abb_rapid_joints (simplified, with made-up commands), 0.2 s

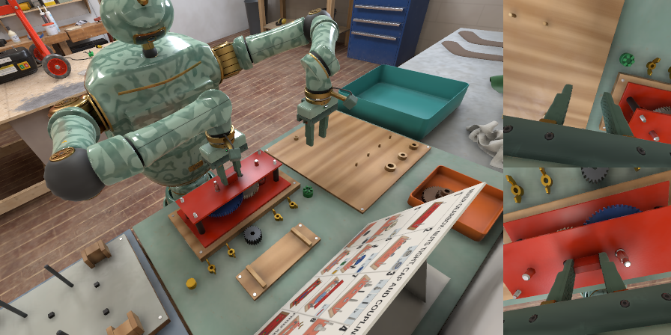R joints 109 14 -90 110 -118 108 62, 408 2 103, 0 0 -100, 0 -100 0, 36. L joints 125 53 -106 110 -111 105 21, 488 257 132, 0 0 -100, 0 -100 0, 44. Torso joints 229. Base. Camera 878 -236 585, -63 41 -66, 63 76 -12
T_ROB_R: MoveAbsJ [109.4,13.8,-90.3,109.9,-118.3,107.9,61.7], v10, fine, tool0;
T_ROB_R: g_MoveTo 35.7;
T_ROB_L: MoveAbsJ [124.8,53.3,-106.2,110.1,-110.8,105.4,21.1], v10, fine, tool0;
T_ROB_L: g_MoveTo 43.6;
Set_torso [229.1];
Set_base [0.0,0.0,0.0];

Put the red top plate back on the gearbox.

T_ROB_R: MoveAbsJ [109.3,13.8,-90.4,110.0,-118.4,107.8,61.8], v10, fine, tool0;
T_ROB_R: g_MoveTo 49.7;
T_ROB_L: MoveAbsJ [124.8,53.3,-106.2,110.1,-110.7,105.5,21.1], v10, fine, tool0;
T_ROB_L: g_MoveTo 35.6;
Set_base [0.1,-0.2,0.0];
